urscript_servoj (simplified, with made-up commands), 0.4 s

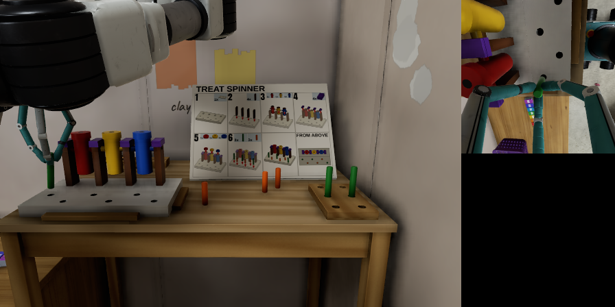R joints 113 25 -90 128 -81 84 134, 328 24 114, 13 8 -99, -85 52 -7, 9, tips 0 -10 199, 10 6 199, -9 6 199. Torso joints 279. Camera -298 -439 287, 97 9 -24, 9 -100 -1
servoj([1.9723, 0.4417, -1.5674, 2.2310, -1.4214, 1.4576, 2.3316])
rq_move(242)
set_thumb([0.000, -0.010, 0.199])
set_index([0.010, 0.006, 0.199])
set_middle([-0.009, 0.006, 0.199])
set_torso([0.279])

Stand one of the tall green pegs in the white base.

servoj([1.9501, 0.4608, -1.5708, 2.2347, -1.4332, 1.4388, 2.3101])
rq_move(255)
set_thumb([0.000, -0.001, 0.196])
set_index([-0.005, -0.001, 0.193])
set_middle([0.004, 0.000, 0.194])
